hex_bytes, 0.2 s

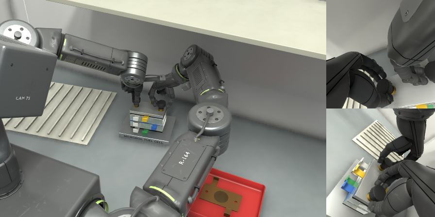R 22 655 854, 0 100 -1, -95 0 32, 28, tips 12 19 105, 20 60 106, 5 60 105, -8 34 54, -18 33 47. L -61 651 874, 0 100 0, 16 0 -99, 29, tips 12 -18 105, 20 -59 106, 5 -59 105, -8 -34 54, -18 -33 49. Base. Camera 1575, 2 62 78, 100 -4 0

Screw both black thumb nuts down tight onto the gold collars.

8058067F88017FF7E7A738008008008008008008008008008008008008008008007FA7FE7F97FA8077E6A758008008008008008008008008008007FF80E800800800800800800
